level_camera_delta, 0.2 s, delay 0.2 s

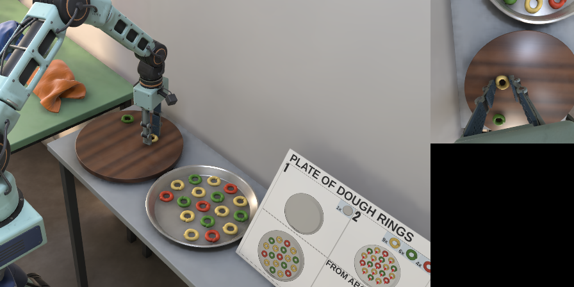R -121 1060 1307, 0 100 0, -46 0 -89, 37. Base. Camera 1110, 4 64 77, 100 -6 0

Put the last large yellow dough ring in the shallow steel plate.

R500498500500500500494 B500500500
